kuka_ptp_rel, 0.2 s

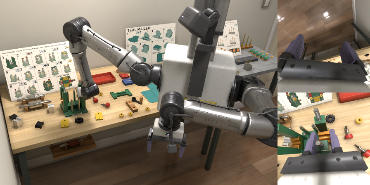R joints 31 120 -127 131 30 -70 12, -171 -601 118, -67 -51 -53, -61 80 0, 31. L joints 103 5 -84 93 103 -96 89, 440 -87 359, 0 0 -100, 0 -100 0, 94. Torso joints 524. Base. Camera 1180 -94 1043, -83 -11 -54, -17 98 7

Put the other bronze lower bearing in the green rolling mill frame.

R: PTP_REL {A1 0.31, A2 -0.99, A3 -0.58, A4 -0.50, A5 -0.07, A6 -0.06, A7 0.71}
R: GRIP(20.1)
